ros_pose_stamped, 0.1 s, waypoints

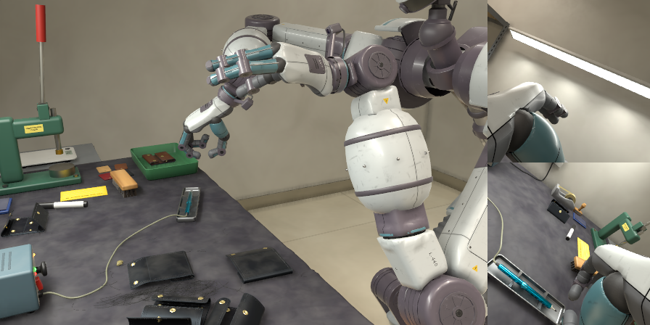R 620 -332 870, -8 -19 -98, 93 -37 0, 7, tips 24 39 133, 26 78 135, 9 55 92. L 694 70 1132, 78 -54 -30, -62 -68 -40, 119, tips 21 13 152, 30 -130 154, 6 -130 154. Camera 1012 869 1262, -37 -88 -31, -92 40 -3
right_pose: {position: {x: 0.6197, y: -0.3316, z: 0.8701}, orientation: {x: 0.823, y: 0.557, z: -0.088, w: 0.058}}
right_gripper: {position: 0.0068}
right_thumb: {thumb_x: 0.0244, thumb_y: 0.0390, thumb_z: 0.1333}
right_index: {index_x: 0.0262, index_y: 0.0780, index_z: 0.1355}
right_middle: {middle_x: 0.0086, middle_y: 0.0545, middle_z: 0.0923}
left_pose: {position: {x: 0.6939, y: 0.0695, z: 1.1321}, orientation: {x: 0.701, y: -0.400, z: 0.589, w: 0.051}}
left_gripper: {position: 0.1190}
left_thumb: {thumb_x: 0.0214, thumb_y: 0.0135, thumb_z: 0.1519}
left_index: {index_x: 0.0299, index_y: -0.1296, index_z: 0.1536}
left_middle: {middle_x: 0.0058, middle_y: -0.1301, middle_z: 0.1545}

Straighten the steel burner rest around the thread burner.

finished: true
